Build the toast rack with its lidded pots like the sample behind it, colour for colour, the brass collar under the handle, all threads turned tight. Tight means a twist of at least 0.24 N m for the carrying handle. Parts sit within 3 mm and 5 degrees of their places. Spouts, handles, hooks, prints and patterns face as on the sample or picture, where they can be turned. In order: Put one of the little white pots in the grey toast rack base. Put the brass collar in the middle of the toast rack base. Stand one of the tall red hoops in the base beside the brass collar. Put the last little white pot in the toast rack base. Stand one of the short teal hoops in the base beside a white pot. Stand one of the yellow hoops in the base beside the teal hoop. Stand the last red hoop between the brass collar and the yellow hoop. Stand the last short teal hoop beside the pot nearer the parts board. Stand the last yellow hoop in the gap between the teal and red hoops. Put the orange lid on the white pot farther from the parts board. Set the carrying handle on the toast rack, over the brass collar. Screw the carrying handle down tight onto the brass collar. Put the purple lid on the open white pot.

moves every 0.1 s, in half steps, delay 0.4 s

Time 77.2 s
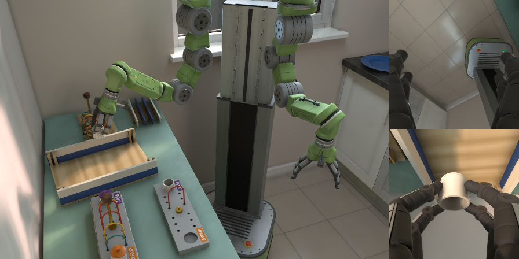C533 R400696551459590483540501408029t518477646i518522646m482522646r482478646e480678601 L603710491500600500407500538126t518574647i518426647m482426647r482574647e590665565

R565510418497478499500
R567510417497478499500
R568510419499478498500
R567512422500480500500
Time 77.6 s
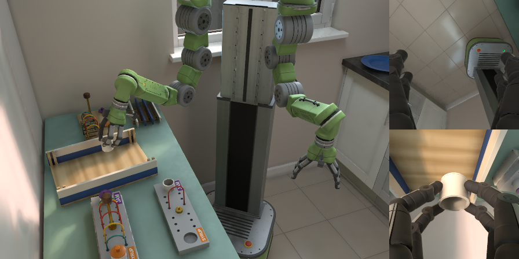C533 R413698532463590477553501415029t518477646i518522646m482522646r482478646e482678596 L603710491500600500407500538126t518574647i518426647m482426647r482574647e590665565

R570512422500480500500
R572512421499478498500
R570512422499478498500
R571512424497478499500
